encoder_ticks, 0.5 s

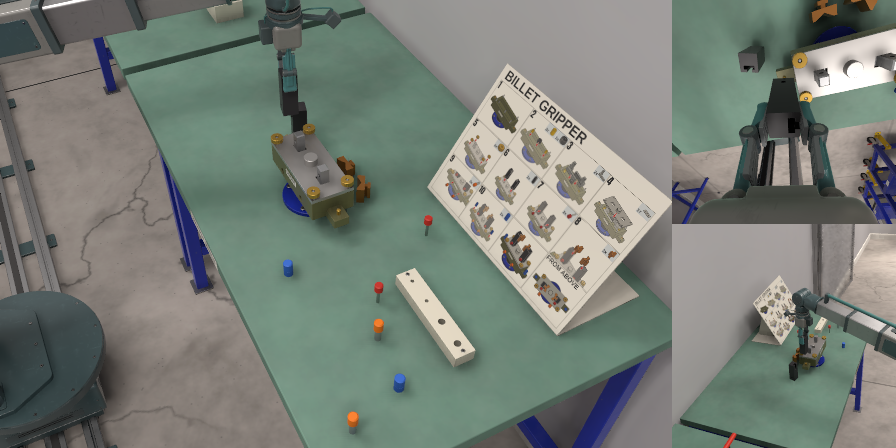R joints 20 99 133 133 0 -99 -8, 723 -247 216, 0 0 -100, -22 -98 0, 32. Torso joints 678. Base. Camera 273 -1321 1027, 32 61 -73, 89 -46 0
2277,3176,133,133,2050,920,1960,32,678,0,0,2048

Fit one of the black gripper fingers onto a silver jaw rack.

2333,3173,142,142,2048,922,1776,22,678,0,0,2048
